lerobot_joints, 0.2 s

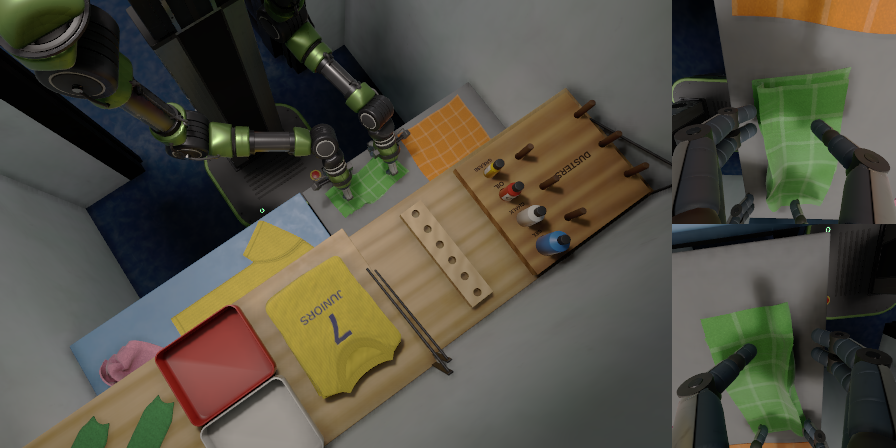R joints -59 3 78 142 63 72, 351 111 12, 0 0 -100, -100 1 0, 60, tips 0 -39 145, 12 38 147, -12 38 147. L joints 14 -22 101 16 -41 155, 365 269 12, 0 0 -100, 100 -5 0, 60, tips 0 39 146, 12 -38 146, -12 -38 147. Torso joints 679. Base. Camera 664 -109 1376, -16 10 -98, 57 82 0
{"right_j1.pos": -59.0, "right_j2.pos": 2.8, "right_j3.pos": 77.8, "right_j4.pos": 141.6, "right_j5.pos": 63.5, "right_j6.pos": 72.1, "right_grip.pos": 48, "right_thumb_x.pos": 0.0, "right_thumb_y.pos": -39.2, "right_thumb_z.pos": 145.4, "right_index_x.pos": 11.5, "right_index_y.pos": 37.9, "right_index_z.pos": 146.9, "right_middle_x.pos": -11.5, "right_middle_y.pos": 37.9, "right_middle_z.pos": 146.9, "left_j1.pos": 13.5, "left_j2.pos": -22.5, "left_j3.pos": 101.1, "left_j4.pos": 16.1, "left_j5.pos": -40.9, "left_j6.pos": 155.1, "left_grip.pos": 47, "left_thumb_x.pos": 0.0, "left_thumb_y.pos": 38.8, "left_thumb_z.pos": 145.7, "left_index_x.pos": 11.5, "left_index_y.pos": -37.9, "left_index_z.pos": 146.4, "left_middle_x.pos": -11.5, "left_middle_y.pos": -37.8, "left_middle_z.pos": 146.8, "t1.pos": 679.1, "forward.pos": 0.0, "left.pos": 0.0, "turn_left.pos": 0.0}

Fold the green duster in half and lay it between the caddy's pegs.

{"right_j1.pos": -59.0, "right_j2.pos": 2.4, "right_j3.pos": 80.2, "right_j4.pos": 142.2, "right_j5.pos": 65.1, "right_j6.pos": 70.7, "right_grip.pos": 48, "right_thumb_x.pos": 0.0, "right_thumb_y.pos": -39.2, "right_thumb_z.pos": 145.1, "right_index_x.pos": 11.5, "right_index_y.pos": 38.4, "right_index_z.pos": 147.1, "right_middle_x.pos": -11.5, "right_middle_y.pos": 38.2, "right_middle_z.pos": 146.9, "left_j1.pos": 13.7, "left_j2.pos": -23.0, "left_j3.pos": 104.2, "left_j4.pos": 15.9, "left_j5.pos": -43.5, "left_j6.pos": 155.2, "left_grip.pos": 47, "left_thumb_x.pos": 0.0, "left_thumb_y.pos": 38.7, "left_thumb_z.pos": 145.8, "left_index_x.pos": 11.5, "left_index_y.pos": -37.5, "left_index_z.pos": 146.5, "left_middle_x.pos": -11.5, "left_middle_y.pos": -37.5, "left_middle_z.pos": 146.9, "t1.pos": 679.1, "forward.pos": 0.0, "left.pos": 0.1, "turn_left.pos": 0.0}
